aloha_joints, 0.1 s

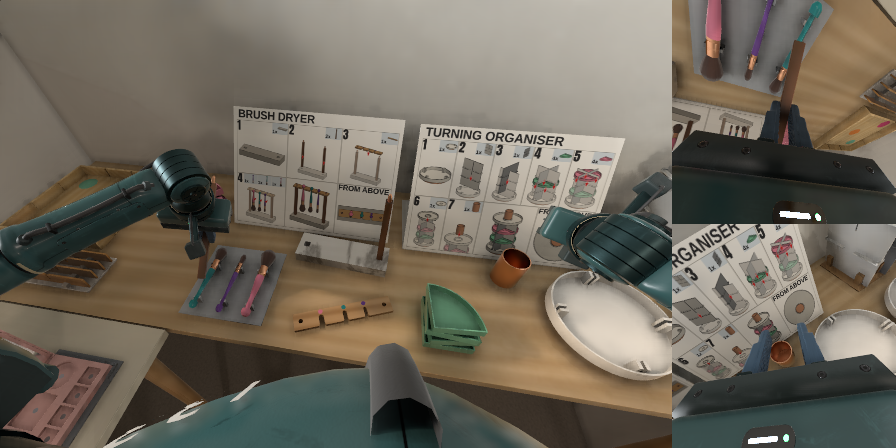R joints 35 58 -44 124 13 -85 -105, 513 -328 212, 75 -33 -57, -41 -91 -2, 37. L joints 41 57 -48 112 46 -98 54, 457 345 129, 24 27 -93, -25 95 21, 13. Torso joints 426. Base. Head 10 46. Camera 109 14 575, 69 12 -72, 17 -99 0
[0.721, 0.998, -0.840, 1.952, 0.795, -1.704, 0.940, 0.12, 0.605, 1.009, -0.765, 2.165, 0.225, -1.486, -1.841, 0.34, 0.426, 0.000, 0.000, 0.000, 0.167, 0.799]

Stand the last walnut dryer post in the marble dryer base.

[0.702, 0.952, -0.875, 2.076, 0.624, -1.695, 1.061, 0.00, 0.605, 1.009, -0.765, 2.165, 0.225, -1.486, -1.841, 0.34, 0.426, 0.000, 0.000, 0.000, 0.164, 0.798]
